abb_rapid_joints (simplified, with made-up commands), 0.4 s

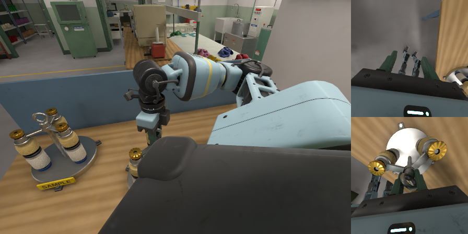R joints 70 86 -40 135 -85 98 41, 323 -376 220, 1 1 -100, 11 -99 -1, 28. L joints 124 56 -81 120 -74 104 -96, 398 253 316, 0 1 -100, 31 -95 -1, 64. Torso joints 454. Base. Head -66 38. Camera 121 -79 582, 32 -72 -61, -91 -41 0
T_ROB_R: MoveAbsJ [69.9,85.7,-39.8,134.6,-85.5,98.1,41.5], v10, fine, tool0;
T_ROB_R: g_MoveTo 28.0;
T_ROB_L: MoveAbsJ [123.9,56.0,-80.7,119.6,-73.5,103.9,-95.9], v10, fine, tool0;
T_ROB_L: g_MoveTo 63.6;
Set_torso [453.9];
Set_base [0.0,0.0,0.0];
Set_head [-65.9,37.8];

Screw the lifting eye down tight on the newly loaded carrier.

T_ROB_R: MoveAbsJ [69.8,85.8,-39.8,134.7,-85.4,98.0,41.4], v10, fine, tool0;
T_ROB_R: g_MoveTo 56.4;
